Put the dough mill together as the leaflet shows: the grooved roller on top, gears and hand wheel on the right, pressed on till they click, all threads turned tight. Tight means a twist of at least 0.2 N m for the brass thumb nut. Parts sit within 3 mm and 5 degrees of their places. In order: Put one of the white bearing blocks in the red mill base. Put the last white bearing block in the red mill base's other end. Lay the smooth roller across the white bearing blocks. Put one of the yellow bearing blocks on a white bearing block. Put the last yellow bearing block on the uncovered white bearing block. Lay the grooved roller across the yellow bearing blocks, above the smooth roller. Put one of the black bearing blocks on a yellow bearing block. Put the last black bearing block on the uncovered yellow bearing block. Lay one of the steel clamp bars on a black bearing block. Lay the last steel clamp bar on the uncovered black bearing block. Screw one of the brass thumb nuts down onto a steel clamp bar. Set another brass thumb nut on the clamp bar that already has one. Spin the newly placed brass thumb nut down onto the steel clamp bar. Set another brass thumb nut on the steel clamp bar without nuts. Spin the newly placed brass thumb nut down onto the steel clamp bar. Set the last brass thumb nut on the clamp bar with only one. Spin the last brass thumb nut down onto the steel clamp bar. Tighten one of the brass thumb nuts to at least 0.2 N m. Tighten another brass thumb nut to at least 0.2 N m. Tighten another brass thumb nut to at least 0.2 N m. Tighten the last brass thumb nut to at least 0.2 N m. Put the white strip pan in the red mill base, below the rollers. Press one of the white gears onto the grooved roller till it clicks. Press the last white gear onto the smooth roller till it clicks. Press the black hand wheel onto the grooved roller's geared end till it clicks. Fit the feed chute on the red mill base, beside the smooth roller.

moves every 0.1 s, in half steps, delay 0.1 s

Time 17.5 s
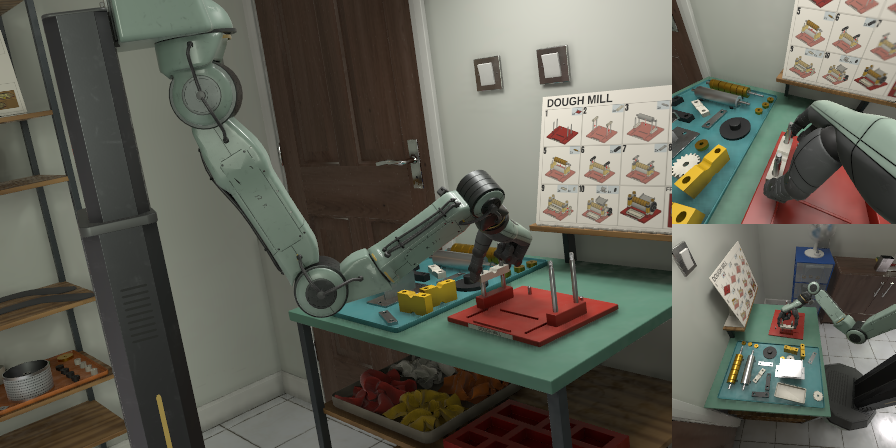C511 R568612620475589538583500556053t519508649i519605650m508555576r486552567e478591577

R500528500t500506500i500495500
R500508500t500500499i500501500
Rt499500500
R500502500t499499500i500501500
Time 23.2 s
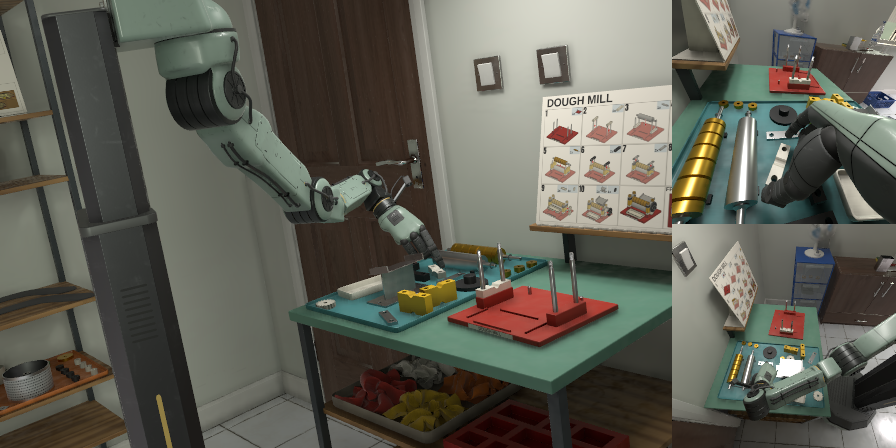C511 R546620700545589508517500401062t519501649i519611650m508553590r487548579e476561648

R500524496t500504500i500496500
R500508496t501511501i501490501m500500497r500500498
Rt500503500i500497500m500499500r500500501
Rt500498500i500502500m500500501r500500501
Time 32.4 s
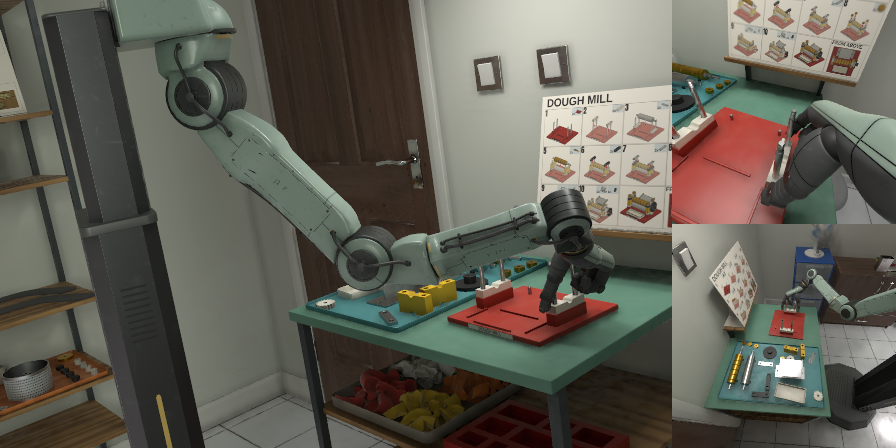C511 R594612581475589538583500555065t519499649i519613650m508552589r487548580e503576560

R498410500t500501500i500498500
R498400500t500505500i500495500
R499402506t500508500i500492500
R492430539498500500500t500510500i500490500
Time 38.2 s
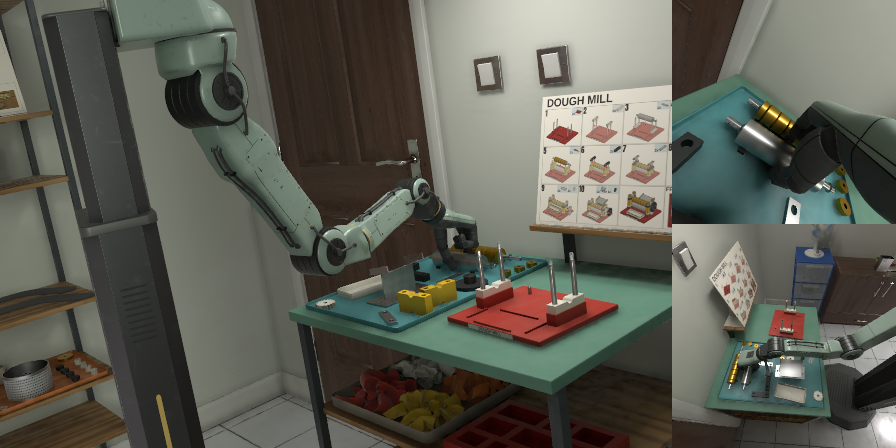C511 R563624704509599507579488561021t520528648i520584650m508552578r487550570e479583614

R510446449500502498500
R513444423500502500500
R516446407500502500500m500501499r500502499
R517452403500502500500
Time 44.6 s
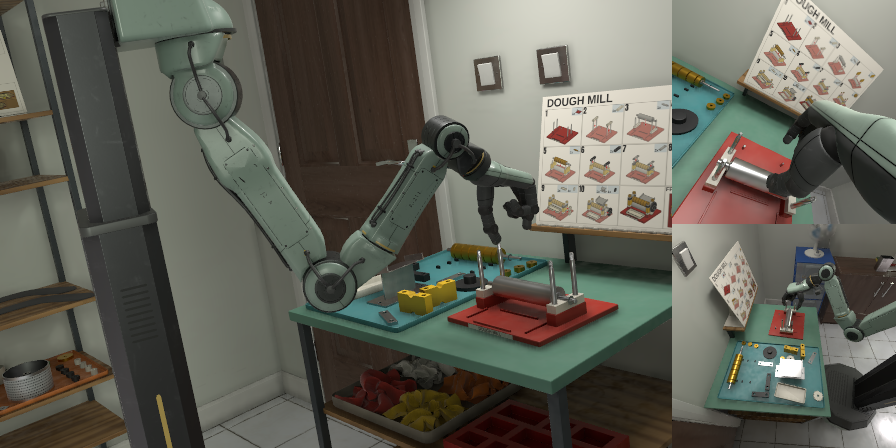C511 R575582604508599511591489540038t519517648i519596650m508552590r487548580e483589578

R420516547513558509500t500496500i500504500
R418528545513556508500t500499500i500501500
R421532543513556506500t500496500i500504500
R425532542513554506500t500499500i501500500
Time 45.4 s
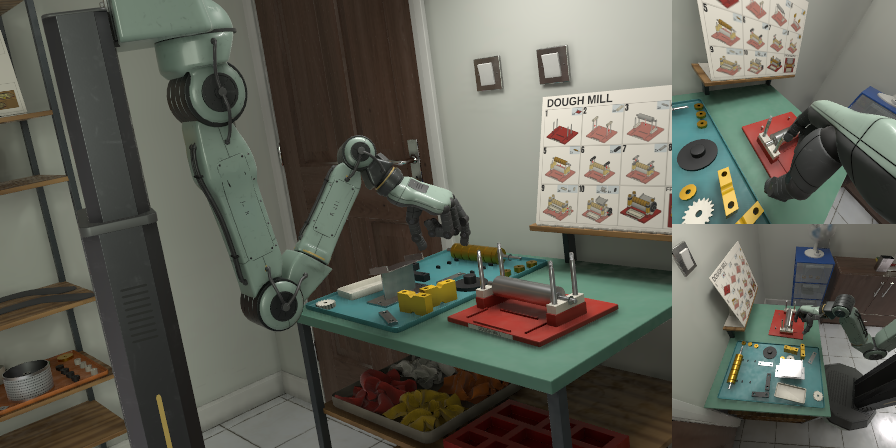C511 R540591624516596524588496453051t519508649i519604650m508552590r487548580e450597582

R436536537512544499500t500499500i500501500
R444552532510538499500t500496500i500504500
R453570527506532499500t500493500i500507500
R470568517504520500500t500492500i500508500
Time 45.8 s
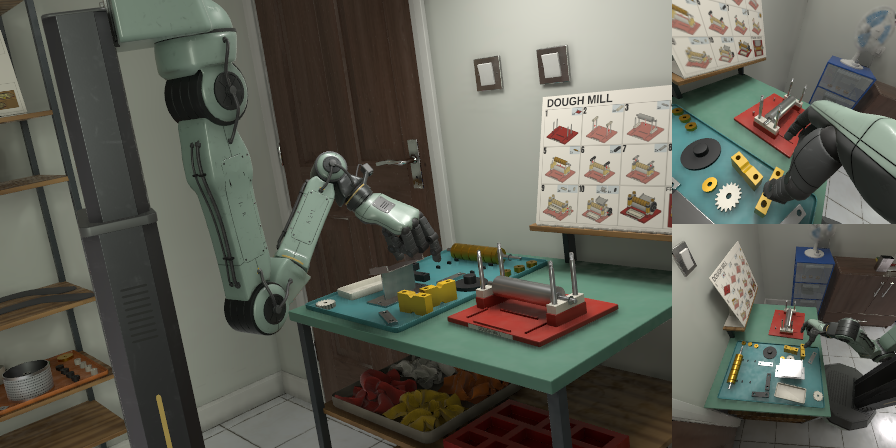C511 R529598630526593525571499430054t519506649i519606650m508552590r487548580e446597579

R487554507
R498530502502502502500
R500510500
hold
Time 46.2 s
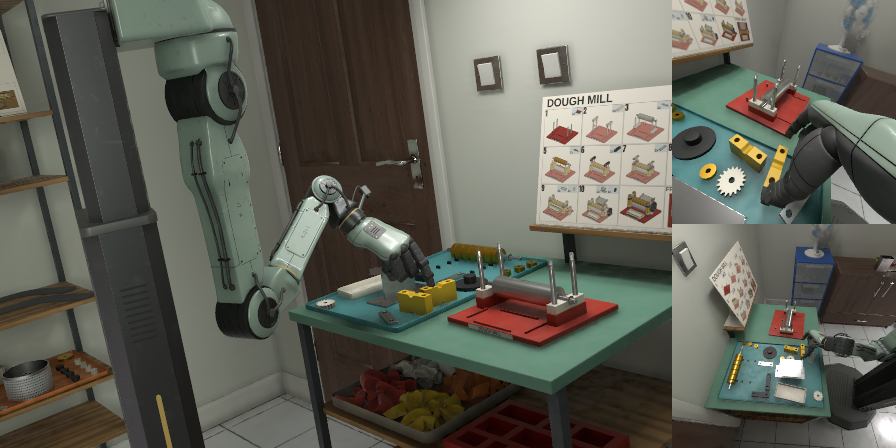C511 R525610632529593524564500423065t519498649i519614650m508552590r487548580e443597576

hold
hold
R500522500500498500500
R502542500
R500548498
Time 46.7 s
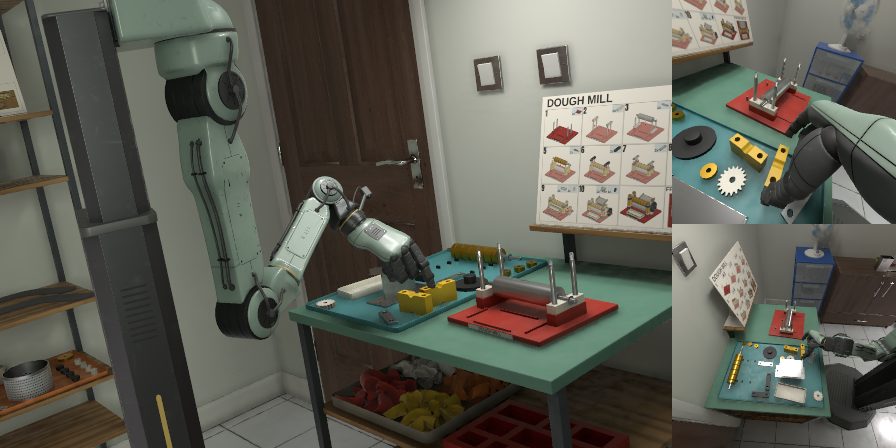C511 R525613633528593524564500424066t519498649i519614650m508552590r487548580e442597574

R500542500500498500500
R500526500
hold
hold
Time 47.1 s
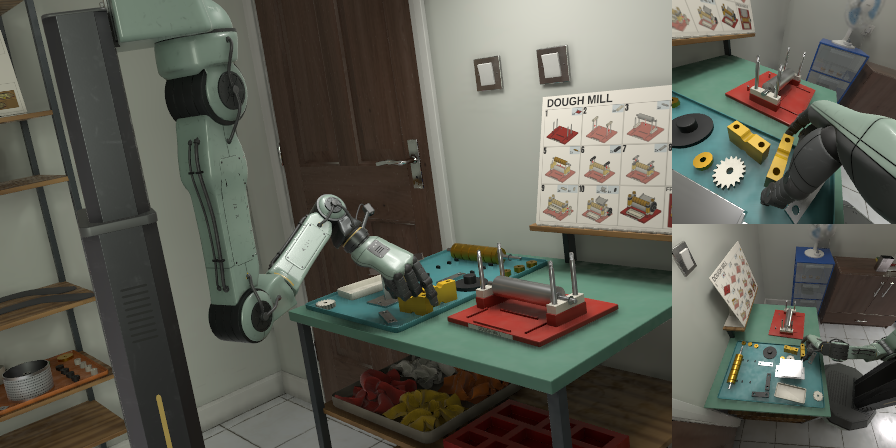C511 R525620633528593525565500424066t519498649i519614650m508552590r487548580e440597572

Rt500502500i500498500
Rt500506500i500494500
Rt500509500i500491500
Rt500505500i500494500
Rt500505500i500494500
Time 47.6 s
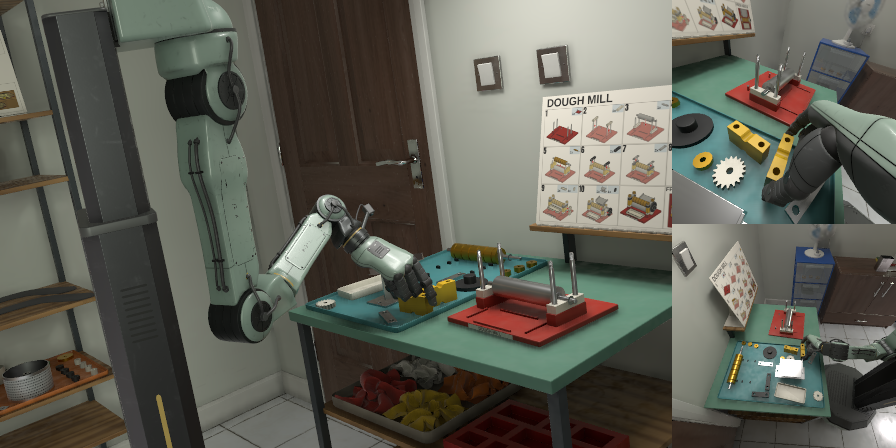C511 R525620633528593525565500424057t519504649i519608650m508552590r487548580e440597572

Ri500496500
Rt501511500i501488500m500500497r500500498
Rt501519500i502481500m500499496r500500496
Rt501522499i502478499
Rt501523499i502477499m500500496r500500496
Rm500500496r500500497
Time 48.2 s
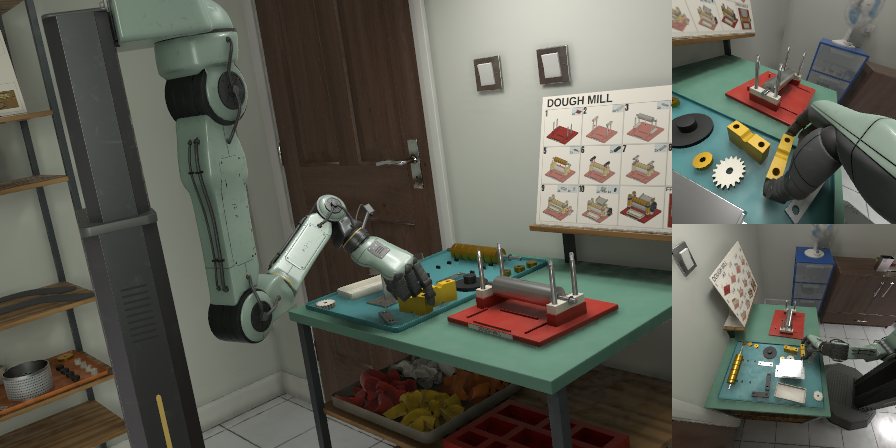C511 R525620633528593525565500424052t520507649i520604650m508551586r487549576e440597572

Rm500500496r500500497
Rm500500496r500501497
R500496500
R500478500m500500496r500501497
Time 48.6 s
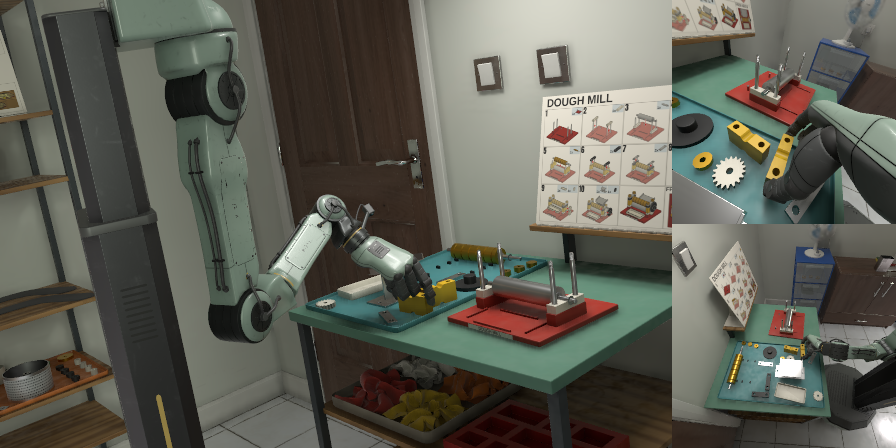C511 R525620632528593525565500424052t519507649i520604650m508552580r487549572e440597572

R500456500
R502432500m500501498r500501497
R502414500500498500500
R510408497500492500500m500502499r500501498
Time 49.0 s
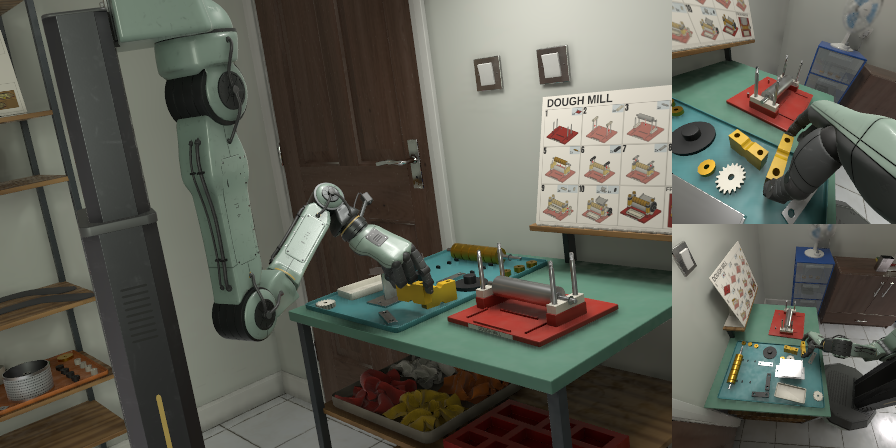C511 R525609632528593525565500424052t519507649i520604650m508552577r487550568e444597577

R521408492498482500500
R536416486498470500500
R548430481500458500500
R555452480500454500500
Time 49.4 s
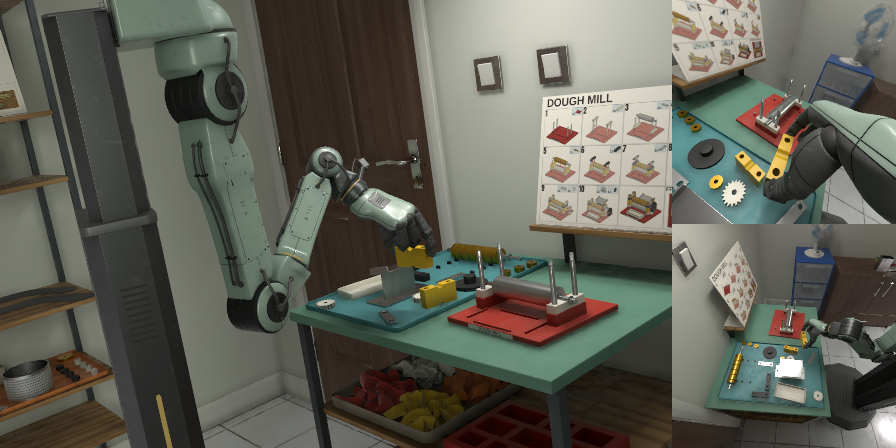C511 R531590631523593529578500437053t519507649i520604650m508554576r487551567e450597583

R552474482500454498500
R550486483500456498500
R550492481500456498500
R552496482502454498500
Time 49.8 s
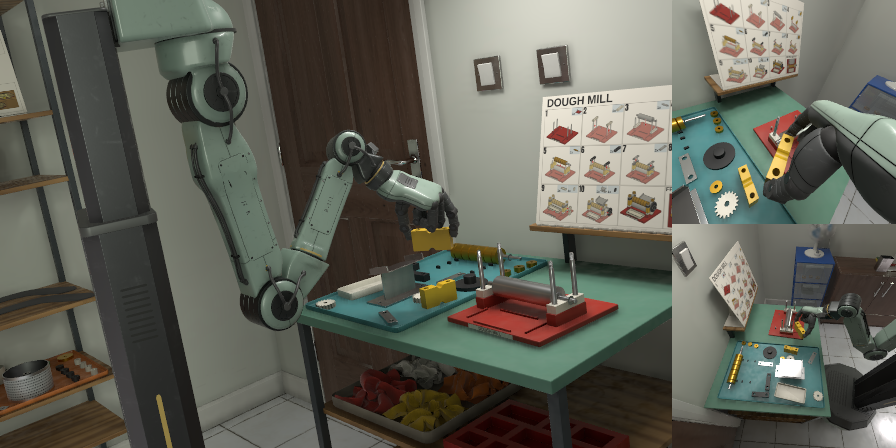C511 R542584627511593535595501468053t519507649i520604650m508554576r487551567e456596583

R556498482502452500500
R559498480500450500500
R563496479500448498500
R565496479502444498500
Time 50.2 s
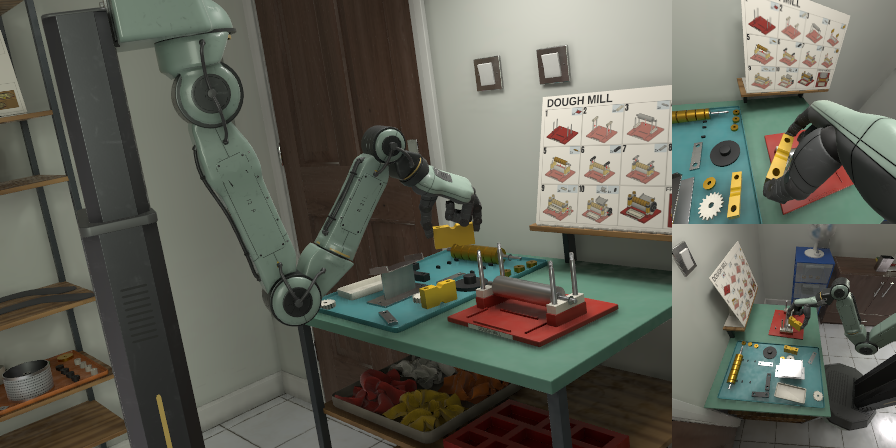C511 R554583623497593537600501506053t519507649i520604650m508554576r487551567e470593582

R565496479502444500500
R563496481500448500500
R550500483500456500500
R535504490502468498500
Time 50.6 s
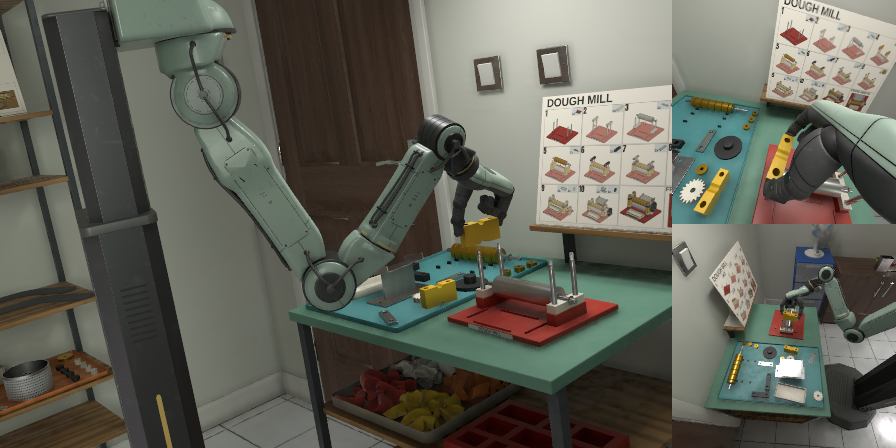C511 R566583619484593534591501542053t519507649i520604650m508554576r487551567e485588579

R521504494502482498500
hold
R500500498
hold
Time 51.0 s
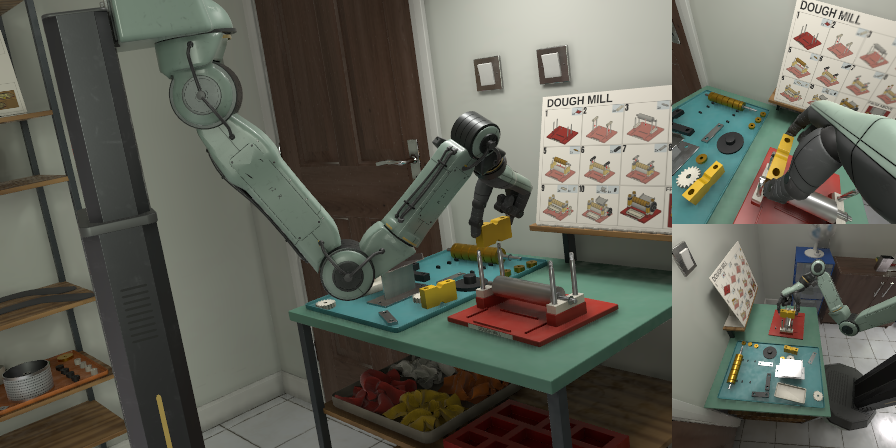C511 R571583617479593531583500556053t519507649i520604650m508554576r487551567e492585577

hold
hold
hold
R491502513498502500500
R483506524496502502500
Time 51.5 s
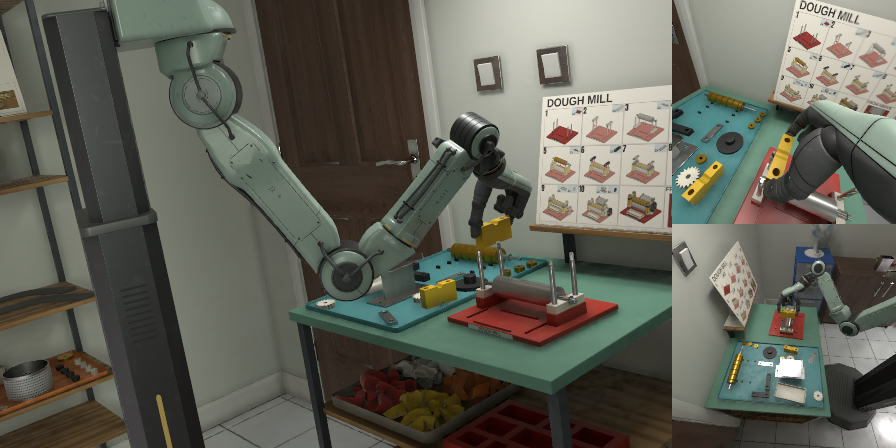C511 R570584617479593531583500555053t519507649i520604650m508554576r487551567e491585578

R486510521
R493514509498500500500
R498518500
R500516498
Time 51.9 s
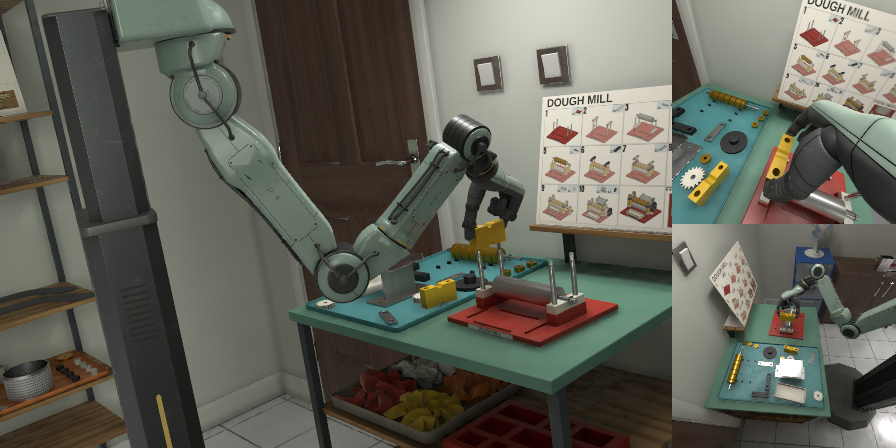C511 R568586621479593529584501555053t519507649i520604650m508554576r487551567e488587579

R500514500
R500516502
R500516500
R500514500
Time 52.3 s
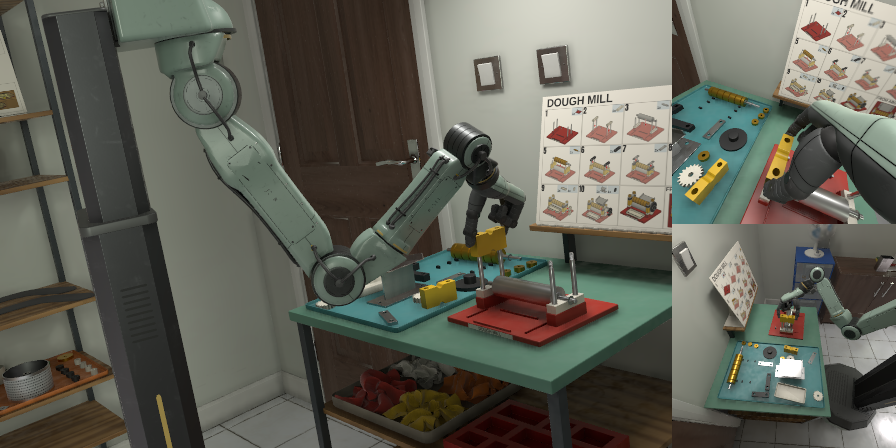C511 R568590621479593529584501555053t519507649i520604650m508554576r487551567e487588579

R500508500
hold
R500500500
hold
R500502500t502523499i501478499r500501500
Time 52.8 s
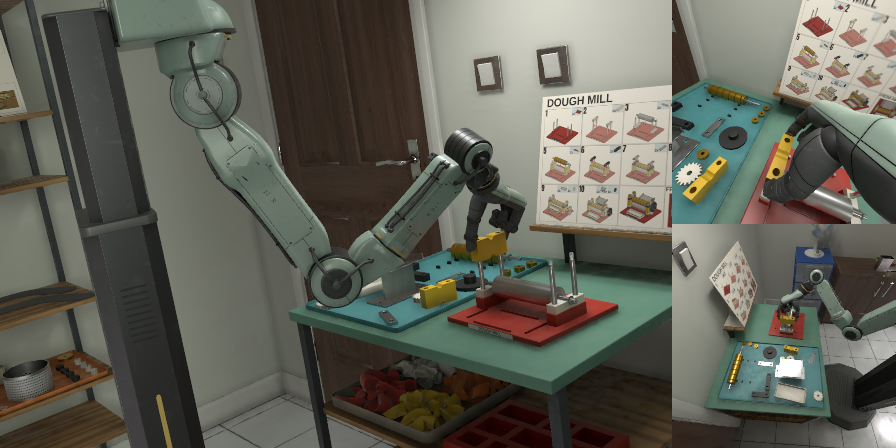C511 R568592621479593530584501555053t519507649i520604650m508554576r487551567e486588579

R500518500
R500536500
R500550500
R498558498
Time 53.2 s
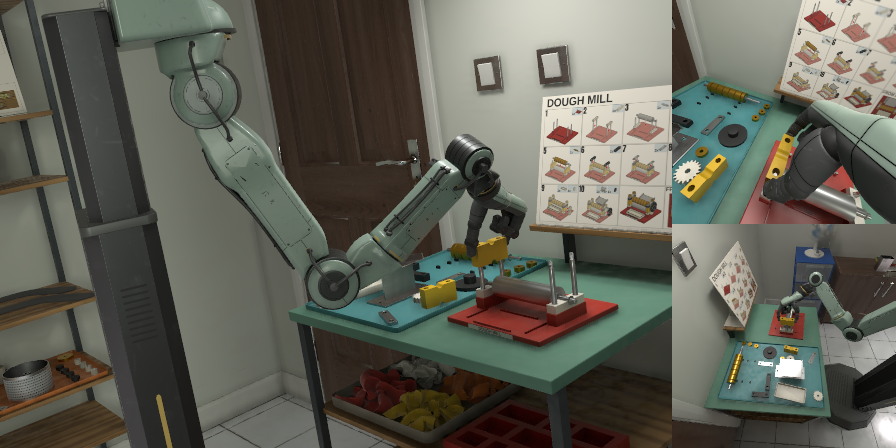C511 R568597621479593530584501555053t520507649i519604650m508554576r487552567e483589579

R498554498
R500540500t501517500i501483500
R500522500t500506500i500494500
Rt500499500i501500500
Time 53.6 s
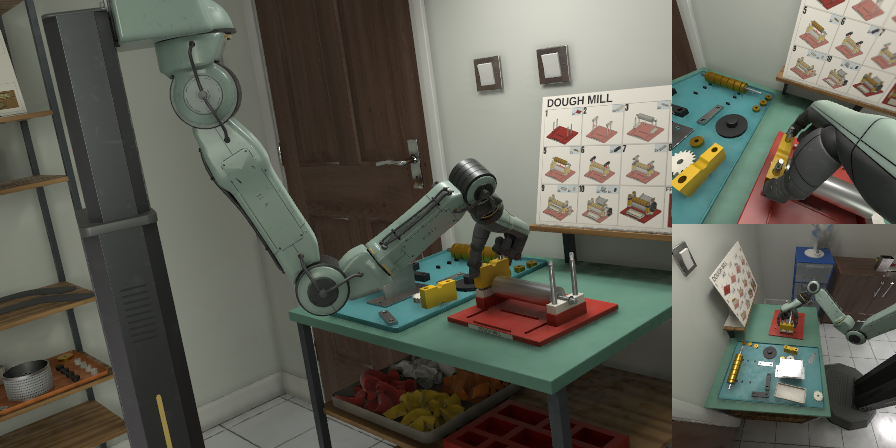C511 R568607621479593530584501555053t520507649i519604650m508554576r487552567e479591578

Ri500501500
Rt500499500
Rt500499500i500501500
Rt500497500i500502500
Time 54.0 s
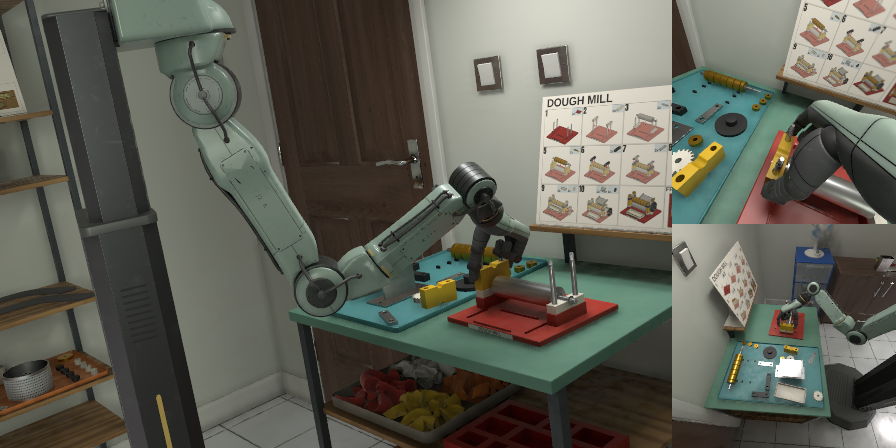C511 R568608620479593530584501555056t520505649i519606650m508554576r487552567e479591578

Rt500493500i500507500m500499504r500498504
Ri500507500m500499508r500497507
Rt499497500m500498509r500497508
Rm500500507r500499507
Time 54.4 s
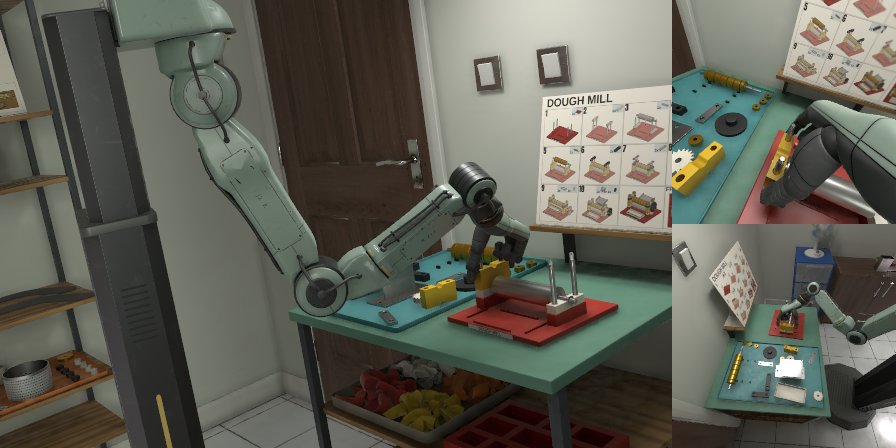C511 R568608620479593530584501555066t520498649i519614650m508552584r487549574e479591578

Rm500500505r500500505
hold
Rm500500502r500500502
hold
R500496500
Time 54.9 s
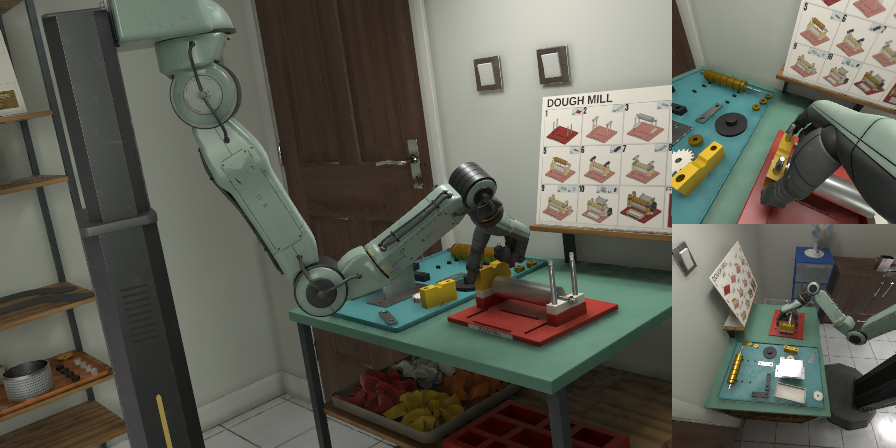C511 R568608620479593530584501555066t519498649i519614650m508552589r487549579e479591578

R500480500
R500458500
R500434500
R500418500
